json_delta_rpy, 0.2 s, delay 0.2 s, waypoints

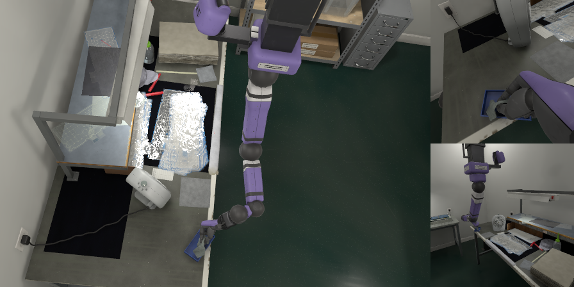R 130 534 76, 18 72 -67, 68 -58 -44, 0, tips 11 43 123, 17 53 120, 7 35 73, -8 29 64, -17 31 56. Camera 263 925 1783, -8 -46 -88, -99 -7 13

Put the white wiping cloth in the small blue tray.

{"arm": {"position": {"x": 9.6, "y": -7.0, "z": -23.7}, "rotation": {"roll": -0.4, "pitch": -0.7, "yaw": 1.5}, "thumb": {"thumb_x": 5.1, "thumb_y": 14.7, "thumb_z": -5.3}, "index": {"index_x": 1.4, "index_y": -9.2, "index_z": -3.0}, "middle": {"middle_x": 0.2, "middle_y": -1.5, "middle_z": -1.2}, "ring": {"ring_x": -0.6, "ring_y": 0.2, "ring_z": -1.8}, "little": {"little_x": 0.8, "little_y": -0.2, "little_z": 1.1}}}
